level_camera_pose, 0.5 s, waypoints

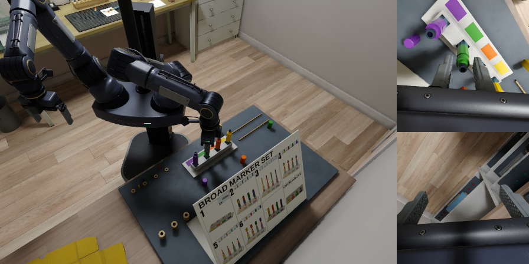R -518 649 564, 0 100 0, 100 0 -9, 110. L 48 753 526, 0 100 0, 12 0 99, 31. Base. Camera 1726, 1 78 62, 100 -2 0
R371662391500600500600500491110 L512688382500600500512500599031 B500500500

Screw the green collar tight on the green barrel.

L512688382500600500512500599025
